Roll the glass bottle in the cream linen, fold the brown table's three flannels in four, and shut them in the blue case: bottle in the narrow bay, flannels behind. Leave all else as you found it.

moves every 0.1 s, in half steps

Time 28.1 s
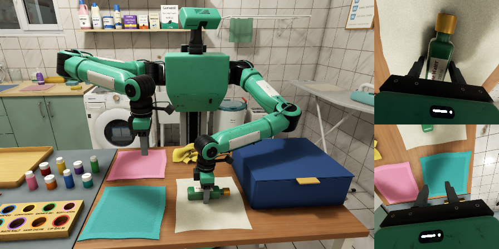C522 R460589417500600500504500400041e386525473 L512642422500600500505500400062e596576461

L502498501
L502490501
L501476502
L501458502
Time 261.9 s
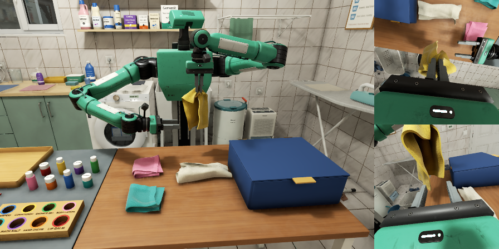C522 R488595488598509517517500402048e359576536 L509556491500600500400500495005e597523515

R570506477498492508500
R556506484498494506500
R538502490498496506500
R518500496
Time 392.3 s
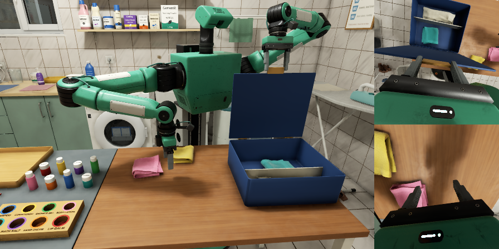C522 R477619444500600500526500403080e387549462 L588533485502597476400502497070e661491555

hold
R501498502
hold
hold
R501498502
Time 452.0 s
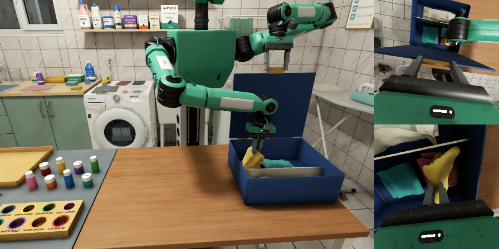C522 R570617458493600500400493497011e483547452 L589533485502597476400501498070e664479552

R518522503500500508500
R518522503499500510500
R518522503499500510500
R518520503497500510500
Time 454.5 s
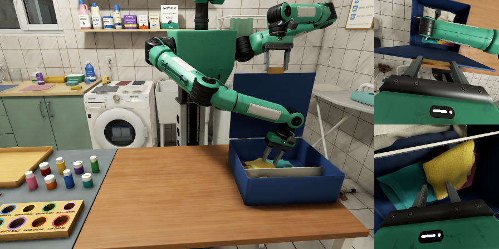C522 R586628459470596499405470497045e513550468 L589533485502597476400501498070e664479552

R499462496499502489500
R499462498501500488500
R496464499501500488500
R492466500501500488500
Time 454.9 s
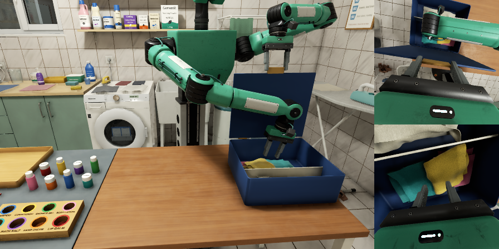C522 R586620458479598499402479498045e507547462 L589533485502597476400501498070e664479552

R485468500501500488500
R477468500501500490500
R473470501501500490500
R471472500501500488500
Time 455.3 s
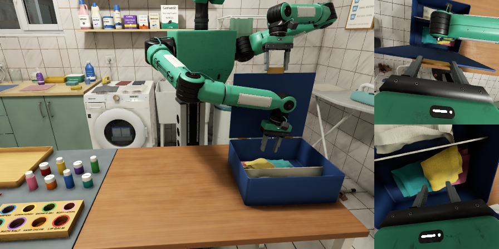C522 R582614458487599499401487497045e497544456 L589533485502597476400501498070e664479552

R473478499501500490500
R482486499502500494500
R491492502
hold
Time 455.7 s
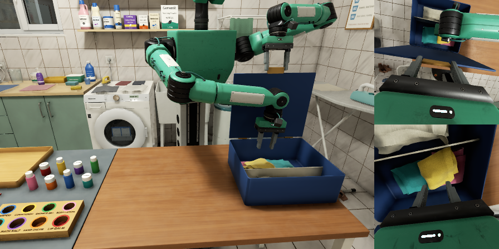C522 R579611457493600500400493497045e491543453 L589533485502597476400501498070e664479552

R498498501
hold
R496496501498500499515
R487488494499500498500
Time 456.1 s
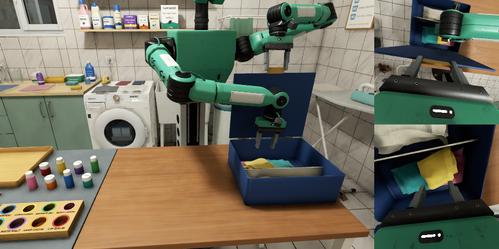C522 R578610457493600499400493497060e490543453 L589533485502597476400501498070e664479552

R479478486500500494500
R469470477500500492500
R462468471500502492500
R459470466500504492500
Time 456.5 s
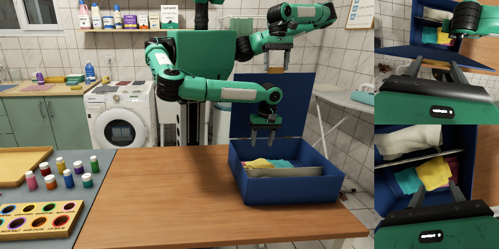C522 R571604452499600499400499498060e481540450 L589533485502597476400501498070e664479552

R460472464500506492500
R460476464502508494500
R458478464501508496500
R457480459501508496500
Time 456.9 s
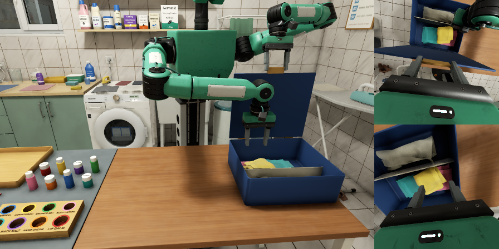C522 R563599443503600500400503504060e469538447 L589533485502597476400501498070e664479552

R460484458501510496500
R468490466501508498500
R477492479499504498500
R486496490
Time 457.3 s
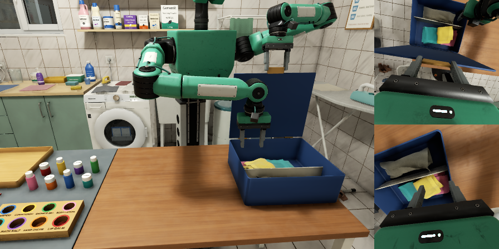C522 R557597436506600500401506509060e462537446 L589533485502597476400501498070e664479552

R494498498500502500500
hold
hold
R478498496499504502530 L497498497500500500500
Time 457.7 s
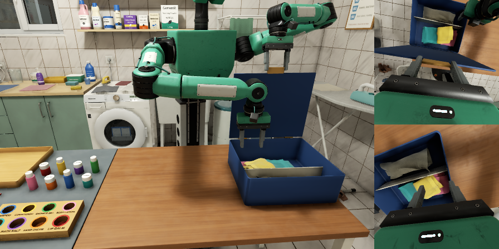C522 R556597436505600500401505510061e461537446 L589533485502597476400501498070e664479552

R457498491499510502500 L496498493
R441498488499514502500 L495498488502500501500
R431500486501518504500 L496498484
R426500484501518504500 L496498478
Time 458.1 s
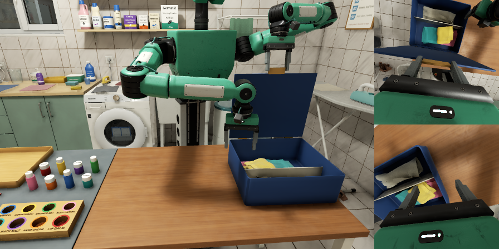C522 R543597433502600500402503522090e451537446 L589533482502598478400501498070e663479550

R426500484501518504500 L497498474
R426502484501520504500 L496500470
R429502485501520502500 L497500466499502502500
R428504483499522502500e445494510 L496502460
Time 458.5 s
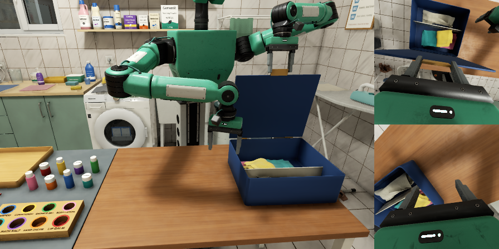C522 R527598429500600500407500536090e438536448 L589533475502598479400501498070e661479546

R428508483499524502500 L497504456499500502500
R430512483500524500500 L498506454500500500500
R432516484500524500500 L497508449500500500500e483500464
R432518482500524500500 L497510449500500500500e481502464
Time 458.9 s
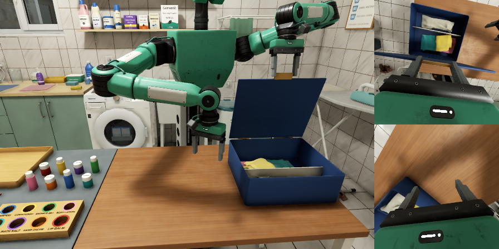C522 R512601425500600500415500553090e425536452 L589535464502598481400501498070e658479538

R434520484500522500500 L497512449500500500500e481506462
R447516490500518500500 L499514450500500500500e481508462
R465510493500512500500 L499514450500500500500e481510462
R483504495 L498516452e483512464
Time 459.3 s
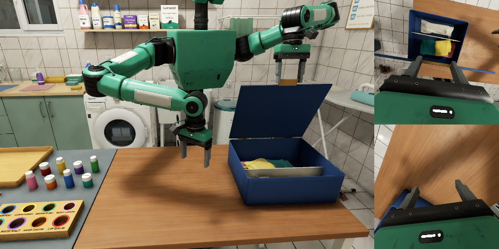C522 R502605422500600500422500563090e416537456 L589539453501599483400501498070e654480530

L498518452499500502500e481512464
L500520454
L500522454500500500500
L500524454500500500500
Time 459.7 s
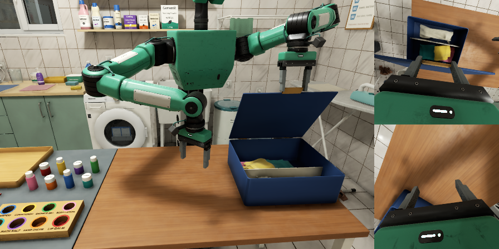C522 R502605422500600500422500563090e415537456 L589544442501599485400501498070e650483523

L499526456500500500500
L499528458500500500500
L501530459500500500500
L500532461500500500500
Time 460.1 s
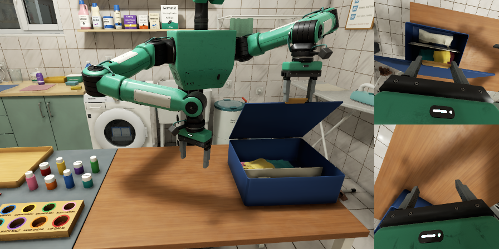C522 R502605422500600500422500563090e416537456 L589551433501599487400501498070e645487515

L500534461500500500500
L500536463500500500500
L501536465500500500500
L501538467500500500500
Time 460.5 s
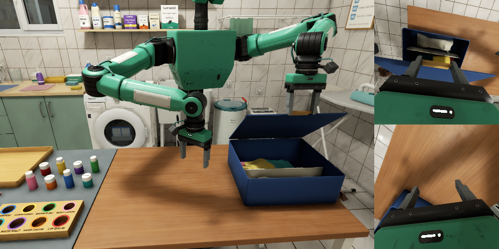C522 R502605422500600500422500563090e416537456 L589560424501599489400501498070e641493509

L500538469500500500500
L500540471502500501500
L500542471e472524472
L501544473500500500500e474530472
